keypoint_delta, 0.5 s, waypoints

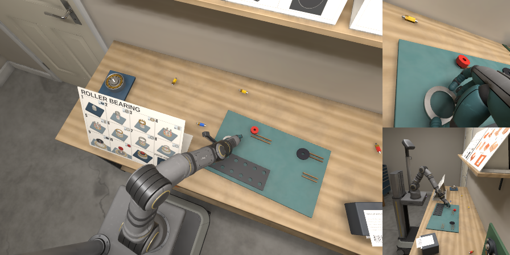R 110 979 313, -10 97 24, 92 0 39, 32, tips 13 8 92, 13 70 92, 5 37 56. Base. Camera 1871, -5 93 36, 100 5 0

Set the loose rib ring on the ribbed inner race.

R500472500514501506487501494t500506499i501495499m500501497 B500500500
